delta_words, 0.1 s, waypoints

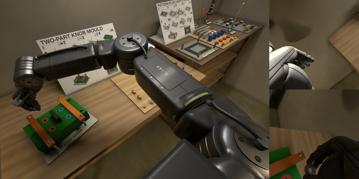R -388 401 290, 2 100 0, -98 2 17, 17, tips 13 22 104, 20 51 106, 6 52 105, -8 35 48, -18 34 43. L -530 192 39, 0 100 0, 62 0 -78, 81, tips 13 10 103, 18 -89 104, 3 -90 105, -11 -90 102, -24 -88 86. Base. Head -38 46. Camera 537, 0 72 70, 100 0 0

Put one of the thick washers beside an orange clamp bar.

R left 47 down 17 near 8 ccw 2 tipleft 1 close 15t501509498i499496498m500495498r500500500l500500500 L right 1 away 1 tipaway 0 B500500500 E505500
